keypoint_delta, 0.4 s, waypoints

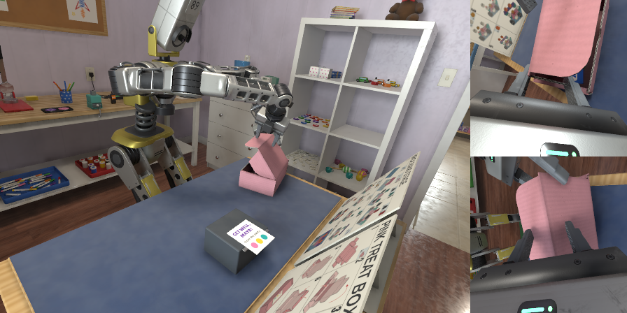R 153 312 890, -3 88 48, 89 24 -38, 59. L 198 371 974, 29 64 -72, -70 65 30, 57. Base. Camera 494, 4 41 91, 99 -11 0

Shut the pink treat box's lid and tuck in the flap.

R500503499500501501500501501 L500500500504498498497503501 B500500500
